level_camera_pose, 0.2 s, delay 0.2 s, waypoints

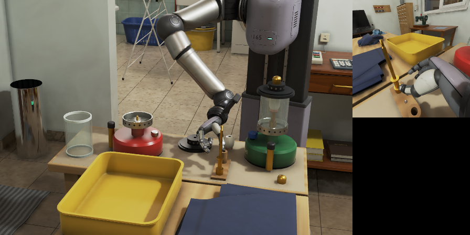R 123 647 1376, 28 58 -77, -94 0 -34, 19, tips 13 18 104, 13 62 105, 5 37 63, -8 34 55. Base. Camera 720, 1 37 93, 100 -2 0
R531662594528558423406500466019t500500500i500500500m500500500r500500500 B500500500

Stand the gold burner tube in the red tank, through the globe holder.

R532665589528558423406500466014t500503500i500496500r500500499
